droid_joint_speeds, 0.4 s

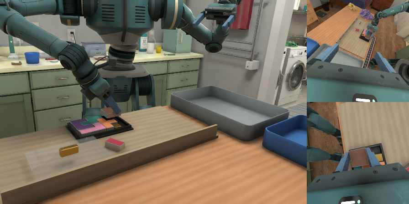R joints 83 40 -108 97 -63 50 -71, 413 -76 64, -20 54 -82, 93 36 1, 49. L joints -27 54 64 137 -63 81 -24, 299 294 331, 50 -69 -53, -80 -60 2, 110. Torso joints 433. Base. Camera 1179 -150 355, -91 25 -33, 25 97 5

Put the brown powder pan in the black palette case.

[-0.02, -0.03, -0.07, -0.05, 0.03, -0.06, -0.06, 0.61, 0.00, 0.01, 0.00, 0.00, 0.00, 0.00, 0.01, 0.00, -0.002, 0.000, 0.000, 0.000]
